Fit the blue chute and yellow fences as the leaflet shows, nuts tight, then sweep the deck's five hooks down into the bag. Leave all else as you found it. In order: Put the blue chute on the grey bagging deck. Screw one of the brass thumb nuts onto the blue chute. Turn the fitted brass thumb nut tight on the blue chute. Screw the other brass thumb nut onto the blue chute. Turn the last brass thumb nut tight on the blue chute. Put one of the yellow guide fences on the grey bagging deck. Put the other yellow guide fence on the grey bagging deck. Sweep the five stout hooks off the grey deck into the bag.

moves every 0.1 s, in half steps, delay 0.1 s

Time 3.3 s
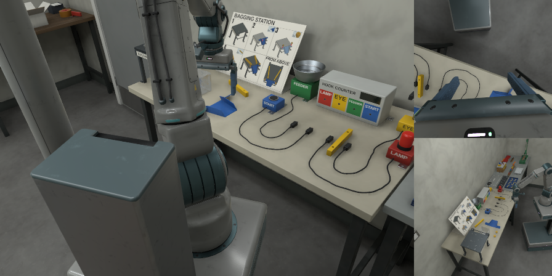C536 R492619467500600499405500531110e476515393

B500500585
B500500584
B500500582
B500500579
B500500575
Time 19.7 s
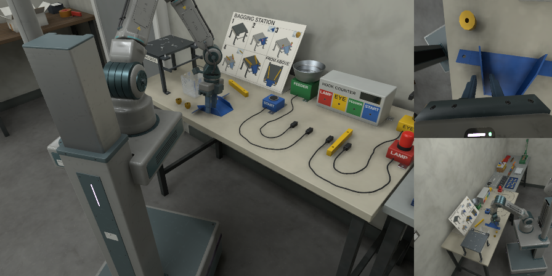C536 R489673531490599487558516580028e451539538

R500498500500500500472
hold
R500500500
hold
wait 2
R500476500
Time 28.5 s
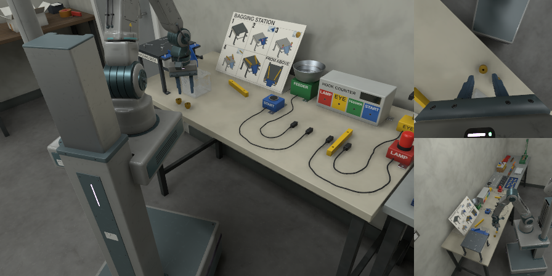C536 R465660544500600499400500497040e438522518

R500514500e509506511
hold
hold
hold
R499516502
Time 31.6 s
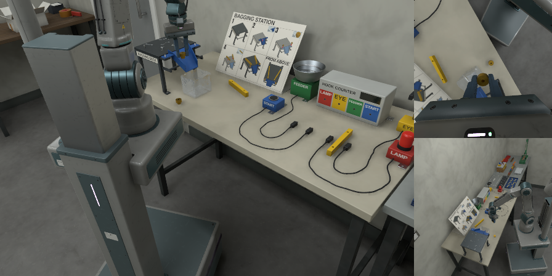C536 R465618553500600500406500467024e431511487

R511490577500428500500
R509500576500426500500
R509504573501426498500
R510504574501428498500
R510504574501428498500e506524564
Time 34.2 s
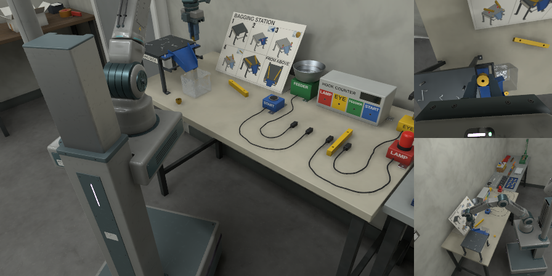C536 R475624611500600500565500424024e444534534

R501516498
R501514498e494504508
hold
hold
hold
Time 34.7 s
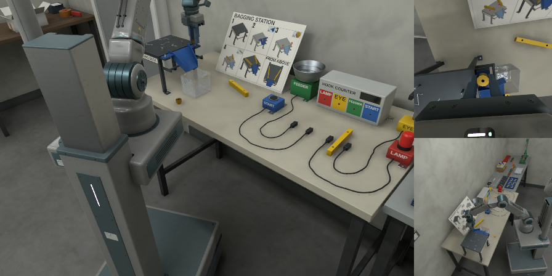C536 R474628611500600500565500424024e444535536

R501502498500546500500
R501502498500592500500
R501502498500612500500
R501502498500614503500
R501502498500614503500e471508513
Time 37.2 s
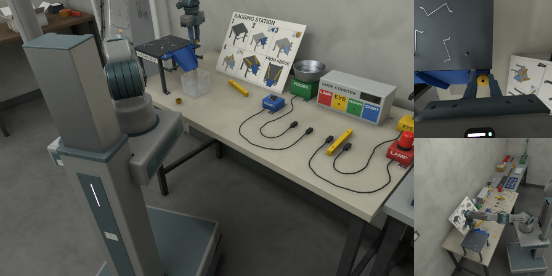C536 R475628611500600500575500566024e412552551

R500500497502614501500
R501498498502614501500e482530514
R501498498502606501500
R501498498500568500500
R501498498500526500500
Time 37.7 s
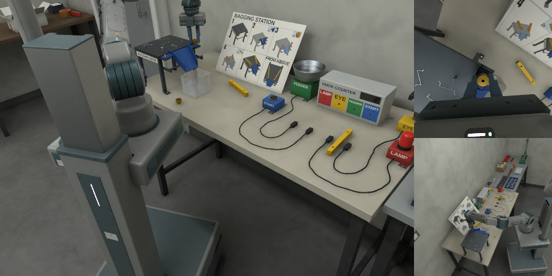C536 R475628611501600500593500464024e407560555

hold
hold
R501496498
R501494498
R501492498
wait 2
R501494498500454500510
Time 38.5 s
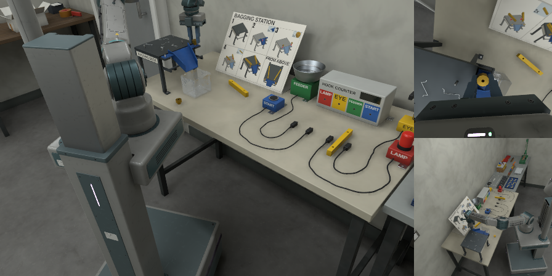C536 R475628611500600500591500459024e407560555

R501496498500408500500e511478491
R501498498500388500500
R497504500498388499500
R497502500498388499500
R500498500500388500500e517476487
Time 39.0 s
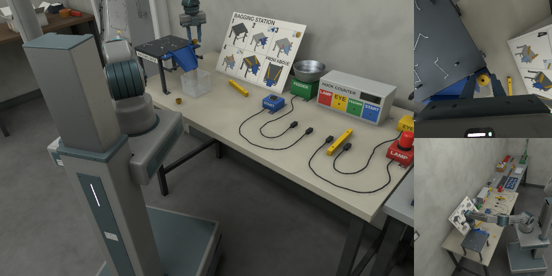C536 R475627611501600500591500542034e410555553

R502500501500388500500
R500502500500386500500
R500500500498386499500
R501498498498388499500e521478485
R500498500500388500500
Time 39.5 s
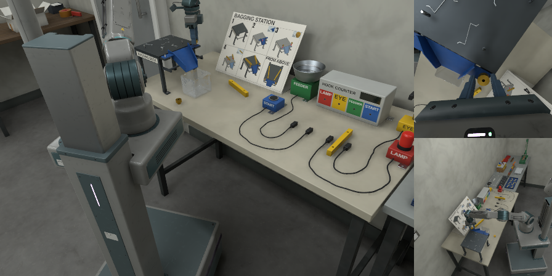C536 R475627611500600500509500600034e416548549

R500500500500388500500
R501500498500388500500
R500500500500388497500e522484486
R500498500500388497500
R500498500500388500500
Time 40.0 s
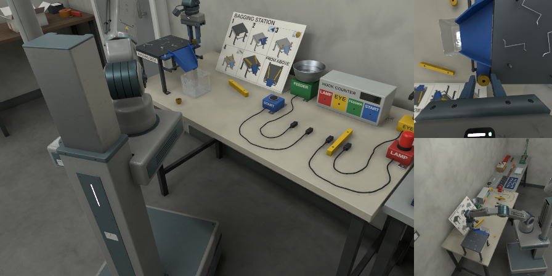C536 R475627611501600500413501549034e424541544

R500498500500388500500
R500500500498388499500e523488489
R497500500498388499500
R500500500498388499500
R503500500500388500500
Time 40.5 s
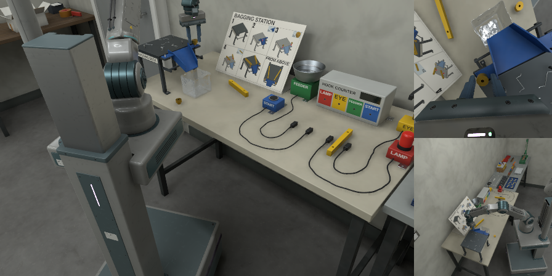C536 R475627611500600500414500450034e432538541

R500498500500388500500e524492488
R500500500501388498500
R498500499500388497500
R501500498498388499500
R502498501500404500466
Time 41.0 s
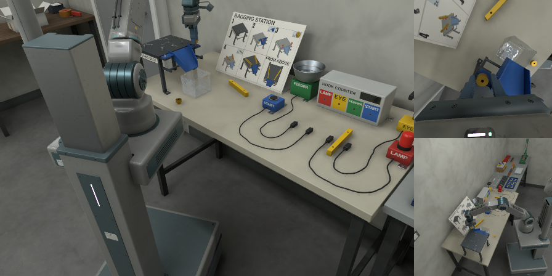C536 R475627611501600500500500400034e439536537

R500500500500480500500e500500500
R498500499500564500500
R500502497500606500500
R500502497500614503500
R498502499500616503500e469508512
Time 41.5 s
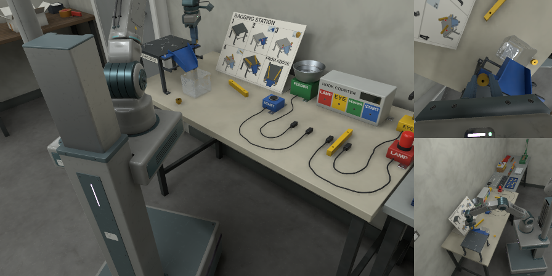C536 R475627611501600500467500406026e438536538

R498502499502616501500
R498502499500614500500
R500502500499612502500
R500502500502612501500e469514515
R500502500502612501500
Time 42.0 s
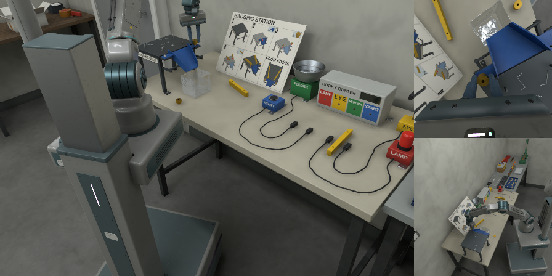C536 R475627611500600500400500492026e428539542

R500502500502612501500
R500502500500614503500
R501502498500614503500e470520518
R501502498500612503500
R501502498500612500500
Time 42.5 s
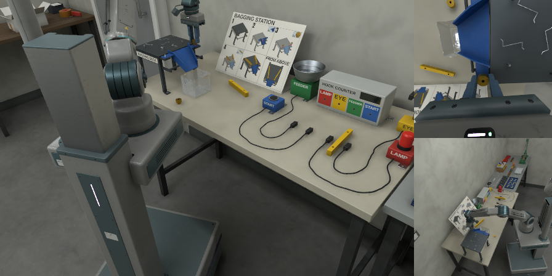C536 R475627611500600500443500582026e421543546

R501502498500612500500
R501502498502612501500e474524516
R501502498502614501500
R502502497502614501500
R502502497502612501500
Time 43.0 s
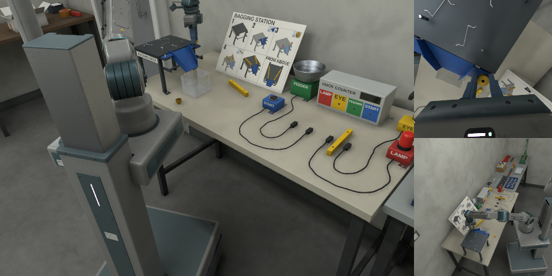C536 R474627612500600500533500594026e416548549

R502502497500612500500e475530517
R502502497500614500500
R501502496500614500500
R501502496499612502500e481530516
R501502496499612502500
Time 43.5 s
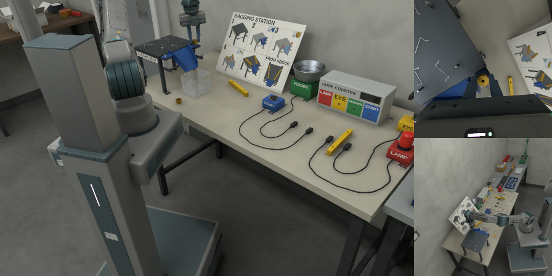C536 R475627612500600501600500509026e409557554

R501502496500598500510
R501502496500520500508
R500502497500436500500e508490496
R501500498498396499500
R500500500498388499500
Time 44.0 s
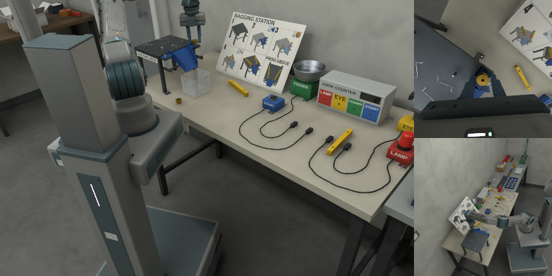C536 R475628611500600500600500501034e408558554

R500498500500388500500
R500498500500388500500e519474487
R502498501498388499500
R499500502498386499500
R500500500500386500500
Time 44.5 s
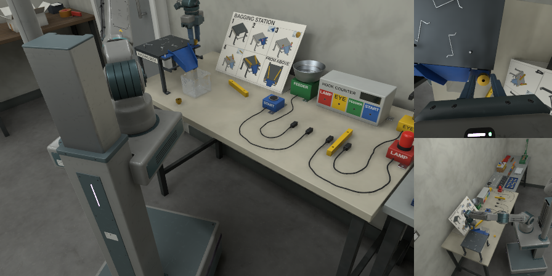C536 R475628611500600500549500587034e413551551

R501500498500388500500e521478485
R501498498500388500500
R500500500500388497500
R500498500500388497500
R500498500500388500500e524484488
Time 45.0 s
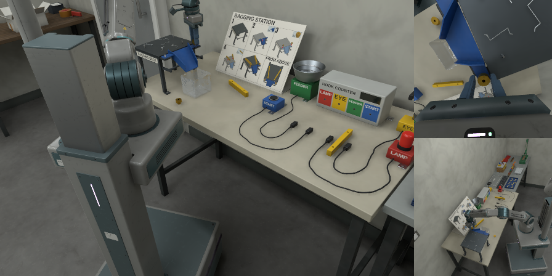C536 R475628611501600500449500586034e420544546

R502500501500388500500
R500500500498388499500
R498500499498388499500
R500500500498388499500
R503500500500388500500e525488489
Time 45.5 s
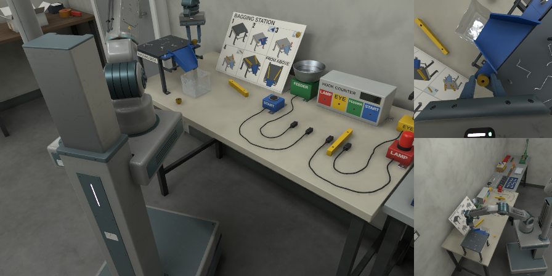C536 R475628611500600500401500489034e429539542

R500498500500388500500
R498500499501388498500
R500500500501388498500
R501498498498388499500
R500500500498388499500e523496492
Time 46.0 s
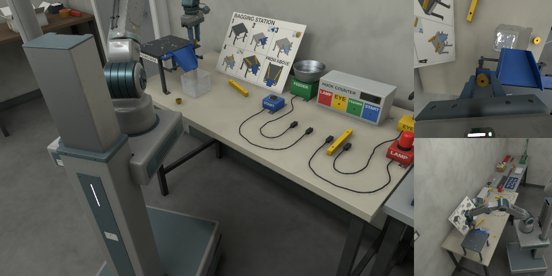C536 R475628611500600500450500413034e435536539

R500500500500388500500
R500500500501388498500
R503498500501388498500
R500500500498396499500
R500500500498434499500
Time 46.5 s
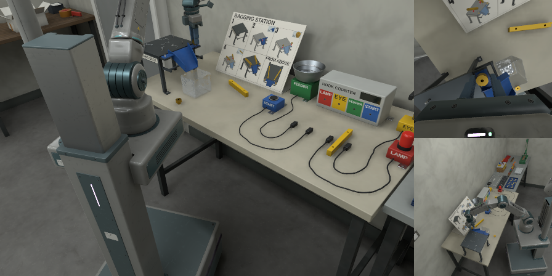C536 R475627611500600500550500413034e442535536

R500500500500476500500
hold
hold
R500500500500546500466e482502507
R500500500500592500500
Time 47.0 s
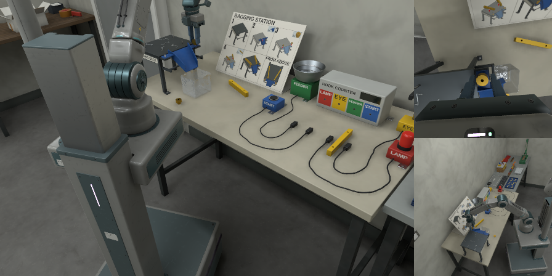C536 R475627611500600500556500417027e443535536

R500500497500612500500
R500500497502614501500
R500500497500612503500e469508512
R500500497500612503500
R501500498500612500500
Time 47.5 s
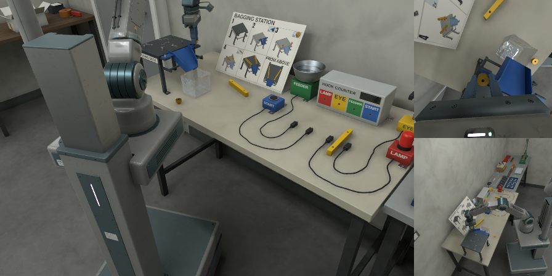C536 R475627611500600500466500406026e437536538

R501502498500612500500
R501502498500614500500
R501502498500614500500
R501502498502612501500e469512515
R501502498500612503500
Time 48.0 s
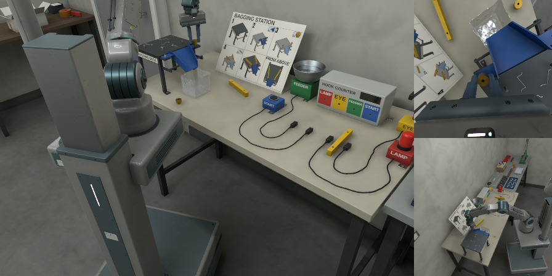C536 R475627611501600500402501482026e430538541

R501502498500612503500
R501502498499612502500e469518515
R501502498500612500500
R501502498500612500500
R501502498502612501500
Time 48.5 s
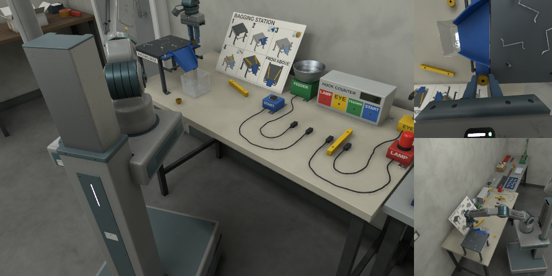C536 R475627611501600500435500576025e422543545

R501502498502614501500e471524516
R501502498502614501500
R501502498502612501500
R501502498502612501500
R502502497500612500500e475528517
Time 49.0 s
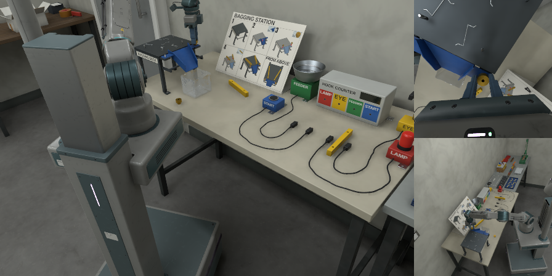C536 R475627612500600500543500590025e415549550

R502502497500612500500
R501502496500612500500
R501502496500614500500e478530516
R501502496500598500510
R501502496500520500509
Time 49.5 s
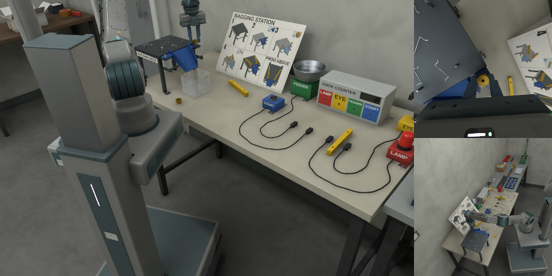C536 R475627612501600500598499520028e410555553

R501502498500436500500e509488494
R502500501500396500500
R499500502498388499500
R500498500498388499500
R500498500498386499500e521476485
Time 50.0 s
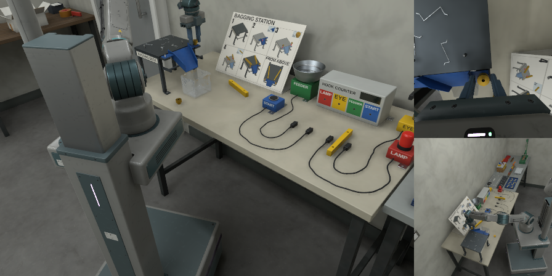C536 R475628611500600500566500575034e412552551

R500500500500386500500
R500500500500388500500
R501498498500388500500e522478486
R500498500501388498500
R500500500498388499500
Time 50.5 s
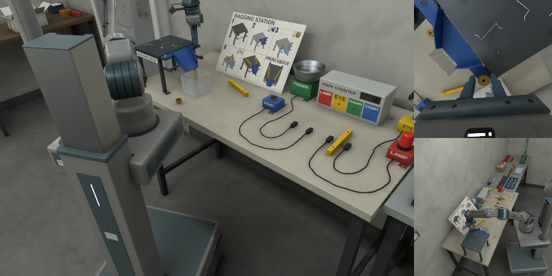C536 R475628611500600500468500595034e418546547

R502500501498388499500
R502500501500388500500
R500498500500388500500e522484486
R500498497498388499500
R498500499500388497500
